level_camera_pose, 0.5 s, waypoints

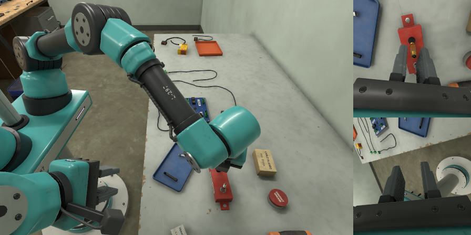R -131 354 184, 40 70 59, -5 66 -75, 30. L 136 474 308, 8 97 24, 95 -1 -31, 19. Camera 565, 1 70 72, 100 -2 0
R467589296540570559495566425030 L534618327508597524595499469019

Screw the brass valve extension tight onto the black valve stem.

R467588296 L535619327501597525600499500019
